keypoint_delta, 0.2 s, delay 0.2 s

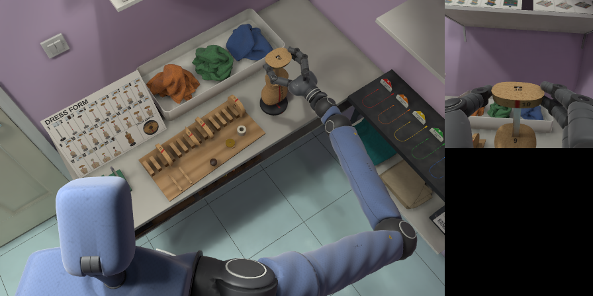R 149 1347 1051, -55 1 83, 83 0 55, 89, tips 0 -60 177, 15 52 178, -15 51 178. Base. Camera 1668, -5 89 45, 100 5 0

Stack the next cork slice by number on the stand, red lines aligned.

R500509500513499508489499492t500507500i500495500m500495500 B500500500
